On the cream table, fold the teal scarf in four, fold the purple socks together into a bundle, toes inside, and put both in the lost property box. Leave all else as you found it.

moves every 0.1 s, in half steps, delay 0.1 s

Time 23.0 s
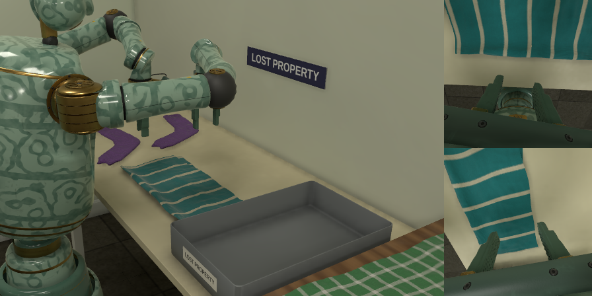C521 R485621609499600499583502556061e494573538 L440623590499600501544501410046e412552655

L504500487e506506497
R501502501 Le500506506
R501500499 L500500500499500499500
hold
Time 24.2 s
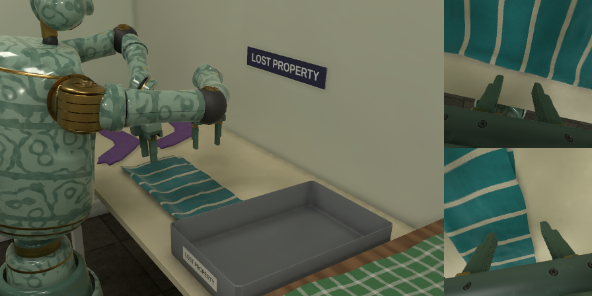C521 R484645619498600499585502553069e489588547 L444646590505600504558500418046e418566652

R499588504 L503586509501498496500
R499568501 L500566503
R500552500 L499552501
R500544500 L500544500501500499500
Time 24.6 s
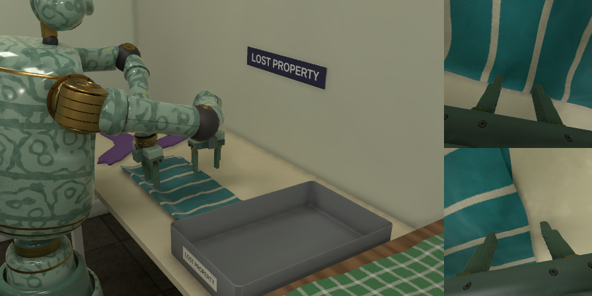C521 R484664620498600498586503551069e484599549 L444665592508600505559499419046e419580652

R499538499 L499538499
R499522499 L500522500
hold
hold
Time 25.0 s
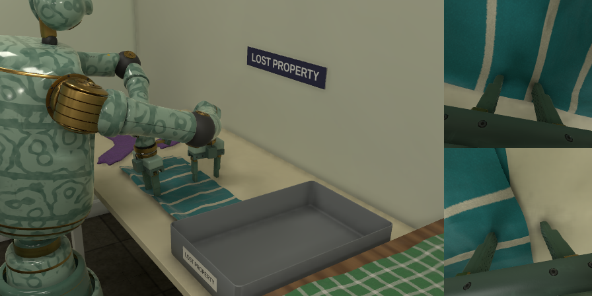C521 R484671620498600499586502551068e482603549 L444671592509599505559499419046e419585651

hold
hold
R492510494500500500478 L500510503501500501490
R480510488500500500460 L500508503501500501490
R479510484499500499472 L500506503501500501490
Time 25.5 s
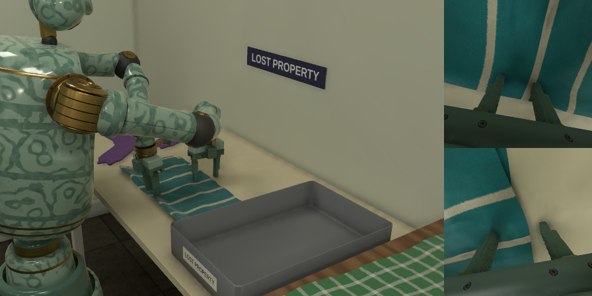C521 R483671620498600499586502551051e483603549 L444671592509599505559499419036e418585651

R483510486499500499490 L499506501500500500490
R479510484499500499490 L500506500500500500490
R478512483500500500491 L501506501500498500490
R486512488500500500493 L501506501500498500492
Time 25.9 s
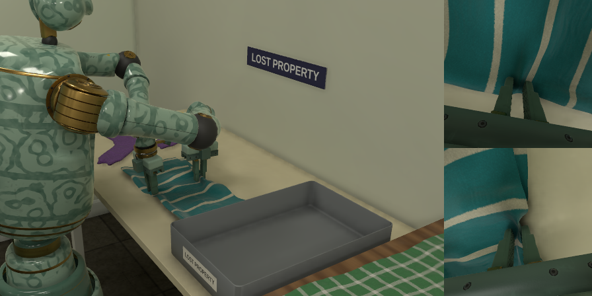C521 R478671617498600499586502551013e484604546 L444671592509599506558500419016e419585651

R494512494497500500495 L501506501500500500492
L501506501500500500495
hold
L499506501499500501500
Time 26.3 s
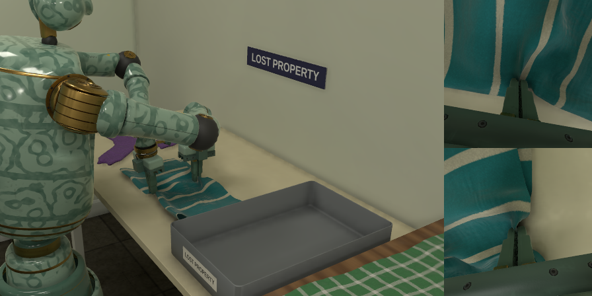C521 R477671616498600499586502551003e485604545 L445671592509599506559499419002e419585651

hold
hold
R499508499 L499502504
R498484507501500501500 L494480508501500504500
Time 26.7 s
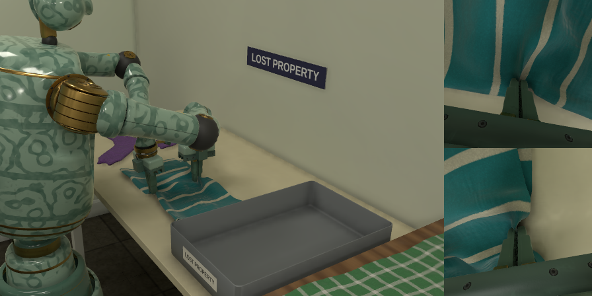C521 R477671616498600499586502551003e485604545 L445671592509599506559499419002e419585651

R495452518504500501500 L488450517503500506500
R492414532507498502500 L481418527504500507500
R488402537508498503500 L477406531505502509500
R492436524 L484436521504502507500
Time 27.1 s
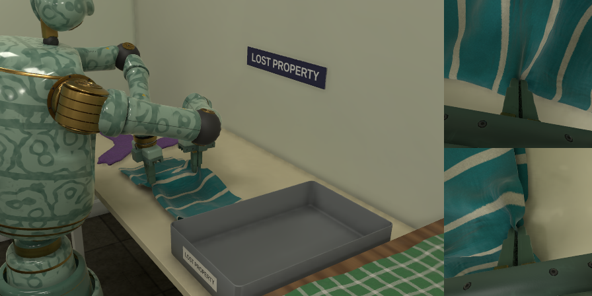C521 R476661620497600502585501552003e486599547 L443662596506600507559502419002e417576654

R498478507
hold
hold
hold
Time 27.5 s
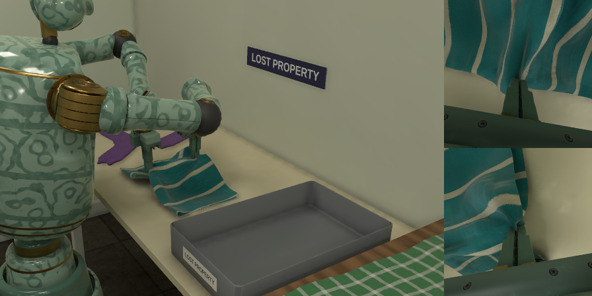C521 R475653623496600504585501552003e486595548 L441654599503600509558506419002e415569656

R500500500
hold
L499498499
R493470513504498501500 L490472513501500504500e488482511
R481426532510498504500 L475428532505500509500e471444522
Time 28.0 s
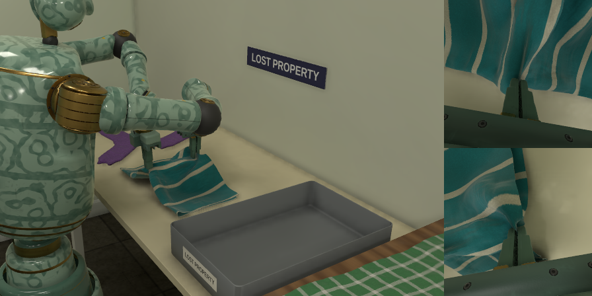C521 R475653623496600504585502552003e486595549 L441653599503600509558506419002e415569656

R469398549514498506500 L465402547510500513500e461420520
R464394557515498507500 L458398554512500516500
R462396562517498509500 L455400560514500517500
R459398564518498510500 L455402563514500517500
